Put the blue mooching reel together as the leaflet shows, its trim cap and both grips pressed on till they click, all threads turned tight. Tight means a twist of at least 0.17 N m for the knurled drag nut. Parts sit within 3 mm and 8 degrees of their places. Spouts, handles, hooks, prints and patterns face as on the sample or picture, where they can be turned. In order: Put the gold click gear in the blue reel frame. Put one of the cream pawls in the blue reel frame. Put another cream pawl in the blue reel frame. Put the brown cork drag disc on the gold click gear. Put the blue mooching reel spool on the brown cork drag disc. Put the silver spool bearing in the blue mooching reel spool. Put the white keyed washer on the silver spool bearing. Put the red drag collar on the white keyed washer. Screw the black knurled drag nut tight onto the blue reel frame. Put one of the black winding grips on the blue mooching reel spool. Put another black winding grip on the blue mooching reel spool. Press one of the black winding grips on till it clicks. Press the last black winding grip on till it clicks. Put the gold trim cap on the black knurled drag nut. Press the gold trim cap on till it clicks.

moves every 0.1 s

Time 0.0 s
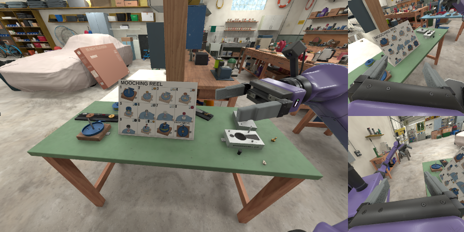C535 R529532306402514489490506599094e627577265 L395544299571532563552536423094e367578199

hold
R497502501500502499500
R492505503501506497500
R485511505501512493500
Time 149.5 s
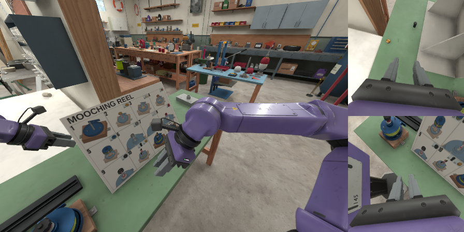C535 R487584295444581485474500597019e599542292 L391593333535579550582500442040e367562217

B529498429
B528498431
B525498439
B520499451
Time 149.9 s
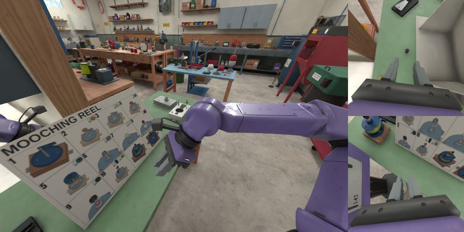C535 R487584295444581485474501597019e600542291 L391593333535579550582500442040e367562218

B513499468
L499499498 B506499487
R499499497 L498499496
hold
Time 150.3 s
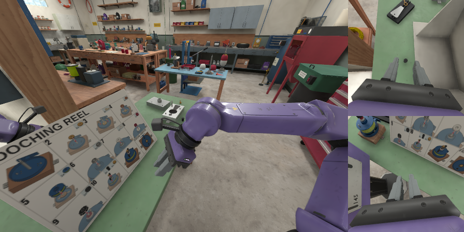C535 R487584295443581485474500597019e601542291 L391593333535579550582500443040e367562222

hold
R500500501 L500500501
hold
hold
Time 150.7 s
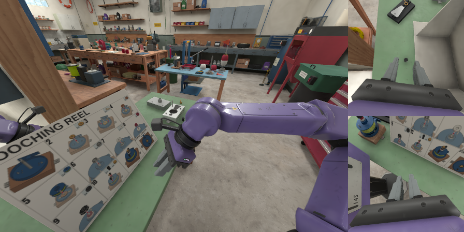C535 R487584295444581485474500597019e601542291 L390593333535579550582500442040e367562222

hold
L500501500499503501510
L501502502498507502500
L501504503496512503500
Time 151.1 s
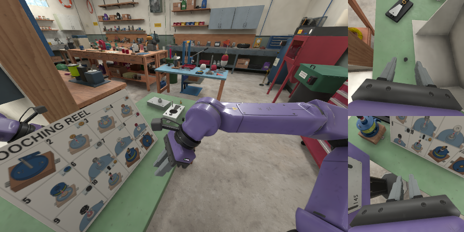C535 R487584295444581485474500597019e601542291 L391594333537580547579500439050e367562223

L501505504495517505500
L501507504493523507500
L500509505492527509500
L501511505493527509500
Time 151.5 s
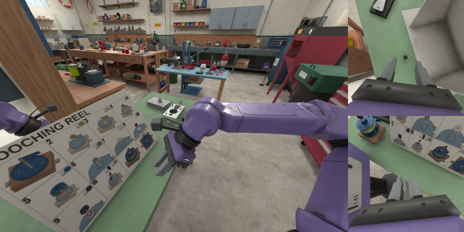C535 R487584295444581485474500597019e601542291 L391596334540587530559500419050e370557233

L501512506494524509500
L502514504497516506500
L502514503498509504500
L502512501
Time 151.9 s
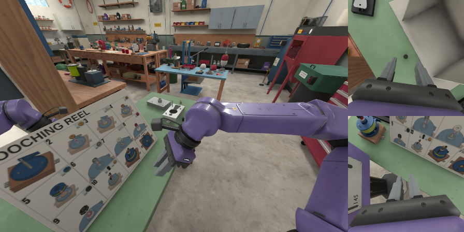C535 R487584295444581485474500597019e601542291 L391601336539590519543500410050e374555242

L501507501
hold
L501501500
hold
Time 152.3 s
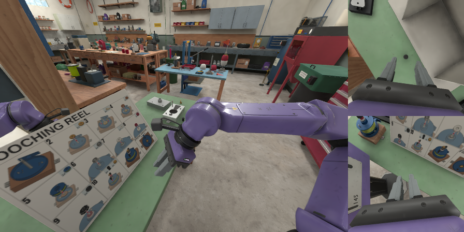C535 R487584295444581485474500597019e601542291 L392602336538591518542500409050e374555242

hold
hold
L502504501500501500477
L504509502
L508517504
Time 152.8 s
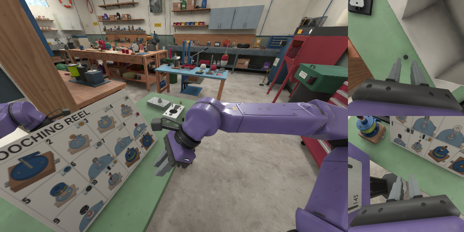C535 R487584295444581485474500597019e601542291 L392603336538591518542500409028e374556243

L511523505
L512526505
L512526505
L510521504
